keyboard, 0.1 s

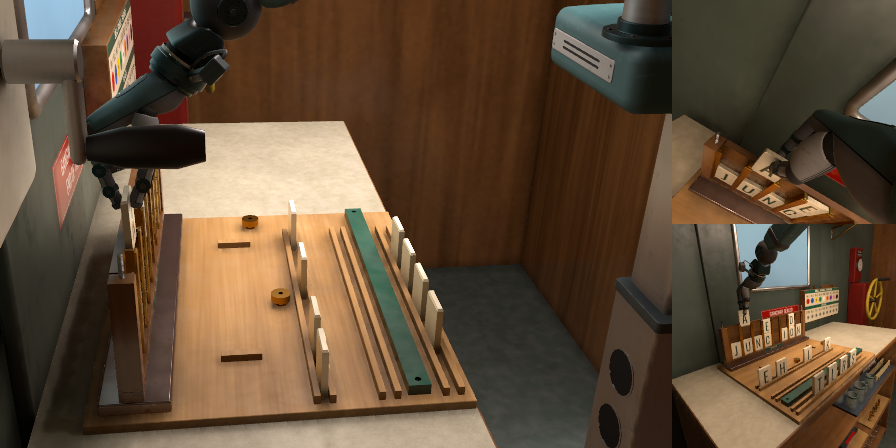R -221 371 830, 1 98 -18, -100 0 -7, 0, tips 15 36 124, 16 55 125, 6 45 63. Base. Camera 597, 1 43 90, 100 -3 0

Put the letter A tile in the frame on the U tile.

> d1 f8 s1 thumb 0 -2 1 index 0 3 1
